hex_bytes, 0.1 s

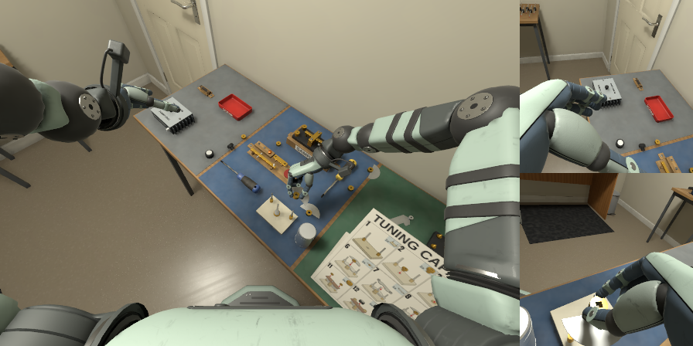R 106 597 297, -9 85 -52, -98 1 19, 7, tips 14 26 105, 13 53 106, 6 38 55, -8 36 49. L -197 314 361, 58 63 51, 76 -19 -62, 81, tips 13 10 103, 18 -89 104, 3 -89 105, -11 -90 102. Base. Head 0 58. Camera 747, 0 85 53, 100 0 0

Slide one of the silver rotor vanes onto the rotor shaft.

7EF8AC85C8777FD747FFF8008008008008008008008008008008008007FD7FD7FC800800800000800800800800800800800800800800800800800800800800800
